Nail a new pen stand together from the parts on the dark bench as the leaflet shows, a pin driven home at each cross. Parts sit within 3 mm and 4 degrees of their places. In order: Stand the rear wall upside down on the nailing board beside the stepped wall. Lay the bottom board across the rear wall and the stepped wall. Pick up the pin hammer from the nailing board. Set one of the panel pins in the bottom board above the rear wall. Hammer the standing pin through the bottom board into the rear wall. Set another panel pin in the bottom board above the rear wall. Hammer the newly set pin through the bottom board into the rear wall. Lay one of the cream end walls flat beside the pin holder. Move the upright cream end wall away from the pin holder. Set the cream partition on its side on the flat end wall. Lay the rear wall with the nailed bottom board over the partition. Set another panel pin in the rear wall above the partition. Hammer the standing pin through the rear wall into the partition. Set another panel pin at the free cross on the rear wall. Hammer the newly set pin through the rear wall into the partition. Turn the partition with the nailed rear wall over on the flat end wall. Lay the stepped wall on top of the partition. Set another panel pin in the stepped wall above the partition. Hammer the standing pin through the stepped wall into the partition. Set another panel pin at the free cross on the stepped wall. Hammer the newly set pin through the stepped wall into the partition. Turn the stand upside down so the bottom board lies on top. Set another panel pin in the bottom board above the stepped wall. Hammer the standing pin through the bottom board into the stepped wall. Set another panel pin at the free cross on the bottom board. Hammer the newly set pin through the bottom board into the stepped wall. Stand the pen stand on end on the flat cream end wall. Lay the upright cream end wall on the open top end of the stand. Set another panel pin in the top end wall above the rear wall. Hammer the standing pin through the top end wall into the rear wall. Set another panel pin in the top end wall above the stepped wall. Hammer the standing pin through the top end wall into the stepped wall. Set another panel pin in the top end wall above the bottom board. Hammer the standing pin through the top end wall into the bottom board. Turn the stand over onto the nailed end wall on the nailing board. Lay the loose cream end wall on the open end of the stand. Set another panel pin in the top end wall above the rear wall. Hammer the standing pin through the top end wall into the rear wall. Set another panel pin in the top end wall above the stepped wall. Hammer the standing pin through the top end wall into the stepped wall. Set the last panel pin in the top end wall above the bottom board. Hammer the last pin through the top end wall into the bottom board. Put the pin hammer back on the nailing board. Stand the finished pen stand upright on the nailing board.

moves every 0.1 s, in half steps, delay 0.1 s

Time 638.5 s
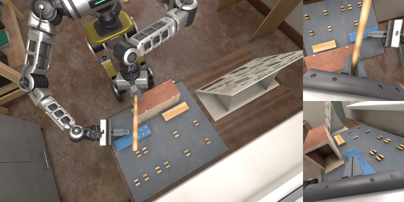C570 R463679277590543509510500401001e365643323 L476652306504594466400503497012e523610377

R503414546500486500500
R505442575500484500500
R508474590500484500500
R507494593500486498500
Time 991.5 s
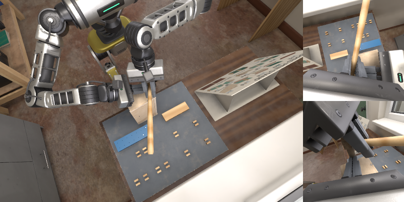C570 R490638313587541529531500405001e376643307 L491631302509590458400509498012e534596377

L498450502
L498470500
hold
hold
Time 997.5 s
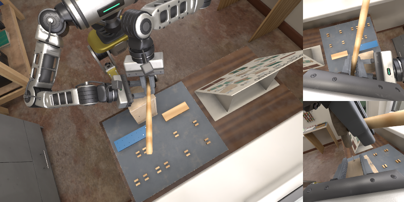C570 R489638312586542529532501405051e376643307 L491623302508590457400508498012e533593377

R453494471495474507540
R457494470495470507516
R465494477497474507500
R479496488499484504500
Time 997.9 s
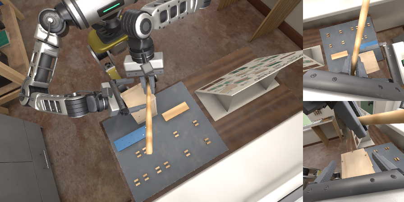C570 R479637307579546540546500411106e374640307 L491623302508590457400508498012e533593377

R493500495
R502512500
R504522501
R505526503
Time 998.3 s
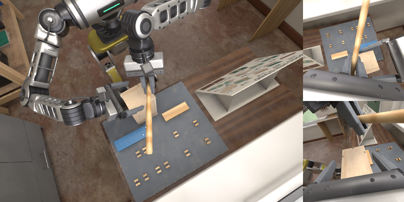C570 R477637305575548546552500415106e375639306 L491623302508590457400508498012e533593377

R503522504
R500514502
hold
R500500500
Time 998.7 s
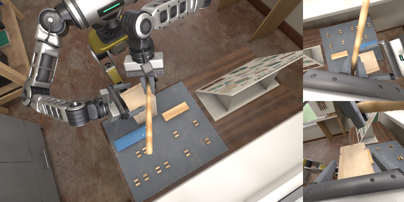C570 R477641305575548546552500415106e374641307 L491623302508590457400508498012e533593377

R500500500500500500485
hold
hold
hold
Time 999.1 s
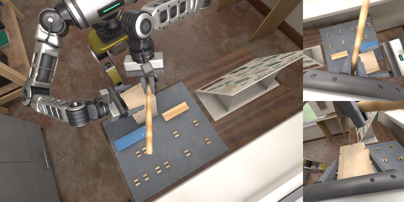C570 R477642305575548546552500415091e374641307 L491623302508590457400508498012e533593377

R500500500500500500488
hold
hold
hold
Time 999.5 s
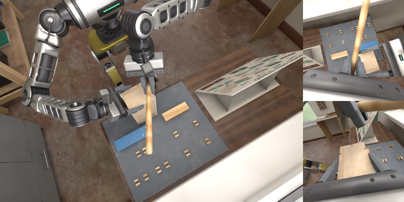C570 R477642305575548546552500415086e374641307 L491623302508590457400508498012e533593377

R500500502500500500492
R500502502
R500504500
R500506500
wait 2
L500568500
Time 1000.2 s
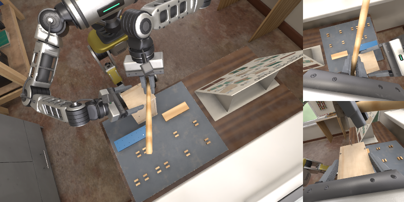C570 R477642305575548546552500415086e374641307 L491623302508590457400508498012e533593377

L500614500
L498528502
L494440501
R500506498 L496494493
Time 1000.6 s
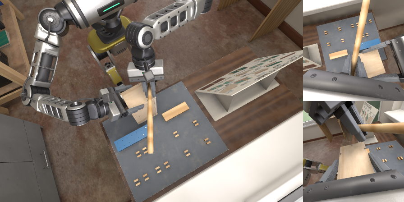C570 R477641306575548545552500414086e374641307 L491632303508591459400508498012e534597377

L502578500
L504520501
L498430502502500502500
L498494492
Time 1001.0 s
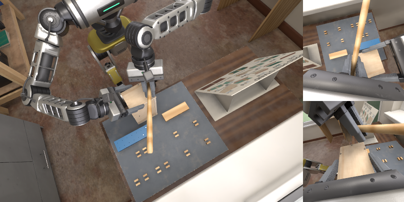C570 R478641306575548545552499414086e374641307 L491632303508591459400508498012e534597377

L502592500
L502526500
L496424503
L498492492
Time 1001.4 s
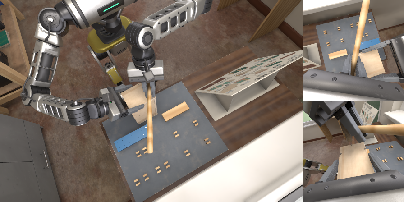C570 R478641306576548545552499414086e374642307 L491632303508591459400507498012e534597377

L504600499
L504534499
L496410501
L495394495
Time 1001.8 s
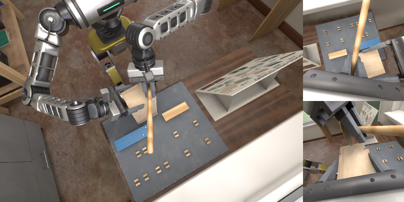C570 R478641306576548545552499414086e374641307 L491633303508591459400507498013e534598377

L497444505
L500492502
hold
hold
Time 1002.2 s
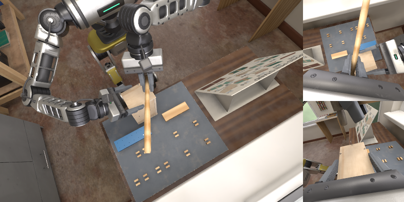C570 R477642305576547546552500414086e374642307 L490619302508590457400508498012e532591377

hold
hold
L500498500
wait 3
L500494502
L500488502
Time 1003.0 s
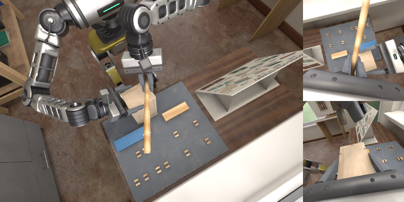C570 R477642305576547546552499414086e374642307 L490619302508590457400508498012e532591377

hold
L502514500
L505604497
L507664496
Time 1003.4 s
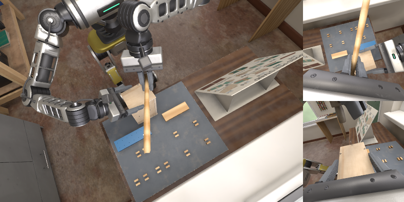C570 R477642305576547546552499414086e374642307 L490619302508590457400508498012e532591377

L502542500
L495416503
L498486490
L504604499
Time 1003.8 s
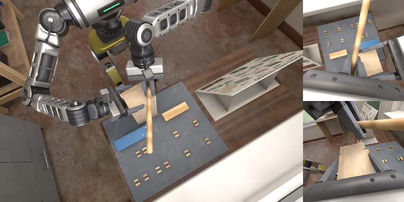C570 R477642305576547546552500414086e374642307 L491627302508590457400508498012e534595377

L504536501
L496416503
L498486492
L504604501
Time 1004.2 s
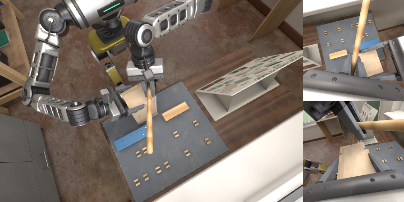C570 R477642305576547546552500414086e374642307 L491627302508590457400508498012e534595377

L504536501
L496400503
L493384493
L495440505
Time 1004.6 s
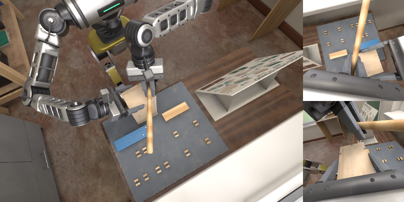C570 R477642305576547546552500414086e374642307 L491626302508590457400508498013e534594377

hold
hold
hold
L504604497
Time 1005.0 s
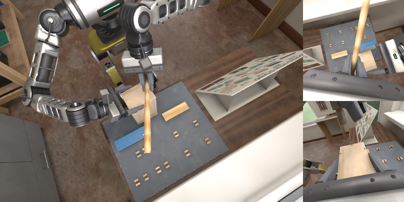C570 R477642305576547546552499414086e374642307 L490619302508590457400508498012e532591377

L507676496
L504550499
L496412503
L498486492
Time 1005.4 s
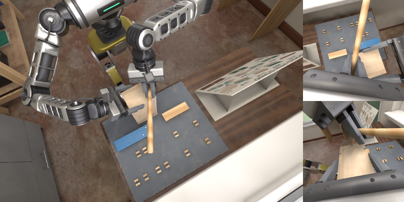C570 R478641306576548545552499414086e374641307 L491634303508591459400507498013e535598377

L502612500
L504538499
L496412503
L498486492
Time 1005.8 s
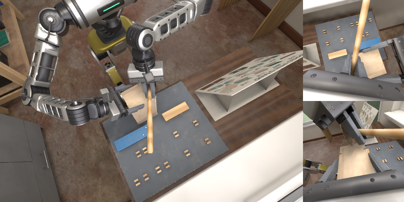C570 R478641306576548545552499414086e374642307 L491634303508591459400507498013e535598377

L502610502
L504538499
L496396501
L495380495
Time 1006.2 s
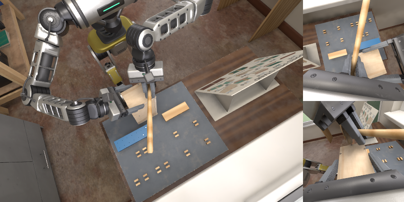C570 R478641306576548545552499414086e374642307 L491634303508591459400507498013e535599377

L495438507
hold
hold
hold
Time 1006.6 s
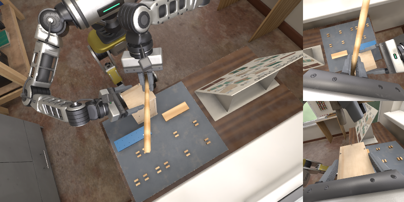C570 R477642305576547545552499414086e374642307 L490619302508590457400508498013e532591377

hold
L505608495
L507682494
L504554499
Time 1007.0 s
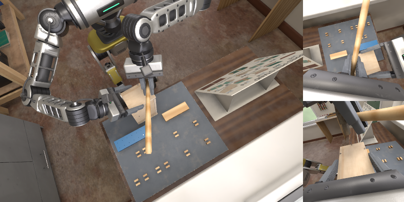C570 R477642305576547545552499414086e374642307 L491633302508590457400508498013e534595377

L497412505
L500488492
L502614500
L504540499
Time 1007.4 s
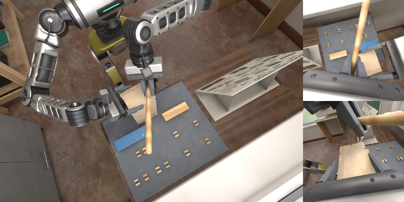C570 R477642305576547545552499414086e374642307 L491634302508590457400508498013e534596377

L496412503
L498488492
L502612502
L506540501e506512501
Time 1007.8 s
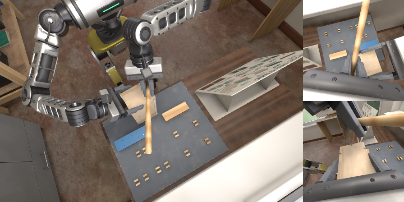C570 R477642306576547545552499414086e374642307 L490634302508590457400508498013e534596377

L498396502
L493378495
L493438506
L500492502
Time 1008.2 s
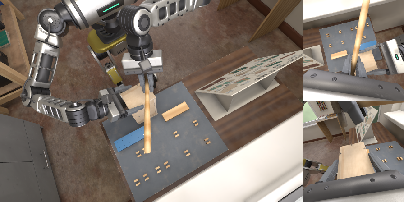C570 R477642305576547545552499414086e374642307 L490620302508590457400508498013e533591377

hold
hold
L505606497
L507682496
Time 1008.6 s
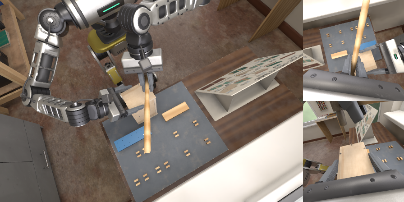C570 R477642305576547545552499414086e374642307 L490621302508590456400508498013e532591377

L502554502500500502500
L495412505
L500488492
L504614499
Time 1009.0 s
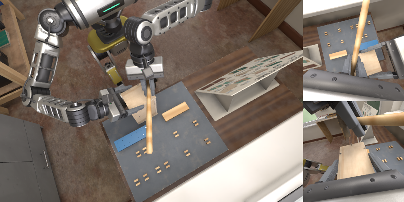C570 R477642305576547546552500415086e374642307 L490626302508590456400507497013e534595377

L504540499
R502502498500500500500 L499502496
R500502498
L502502498498500500500
